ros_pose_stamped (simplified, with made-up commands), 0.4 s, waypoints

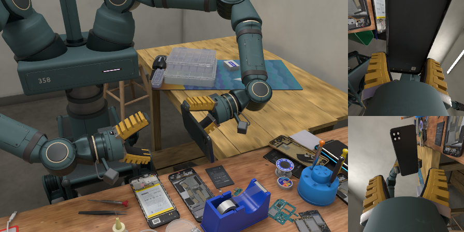R 581 101 137, -1 100 0, 0 0 -100, 75. L 544 227 132, 1 -98 -18, -1 -18 98, 67. Camera 1128 -37 566, -78 29 -55, 35 94 0
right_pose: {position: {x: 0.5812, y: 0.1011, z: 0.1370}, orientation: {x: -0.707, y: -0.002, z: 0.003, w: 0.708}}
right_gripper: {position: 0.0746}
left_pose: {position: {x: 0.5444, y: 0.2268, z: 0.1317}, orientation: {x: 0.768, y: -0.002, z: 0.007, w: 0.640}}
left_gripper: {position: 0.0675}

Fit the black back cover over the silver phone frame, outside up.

right_pose: {position: {x: 0.5814, y: 0.1501, z: 0.1348}, orientation: {x: -0.707, y: -0.001, z: 0.001, w: 0.707}}
right_gripper: {position: 0.0739}
left_pose: {position: {x: 0.5447, y: 0.2076, z: 0.1354}, orientation: {x: 0.709, y: 0.004, z: 0.009, w: 0.705}}
left_gripper: {position: 0.0616}
